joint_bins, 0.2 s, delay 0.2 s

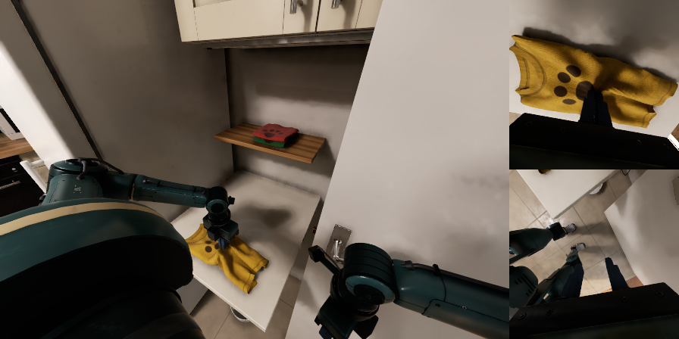R joints 83 12 -100 114 79 -82 24, 306 19 983, 0 1 -100, 98 -18 0, 40. L joints 30 83 -59 119 68 -69 47, 313 382 907, 0 2 -100, 15 -99 -2, 3. Torso joints 500. Base. Head 40 32. Camera 98 57 1450, 65 54 -53, 64 -77 0

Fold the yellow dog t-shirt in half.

128 128 128 128 128 128 128 94 127 124 127 124 125 128 128 3 128 128 128 128 128 128
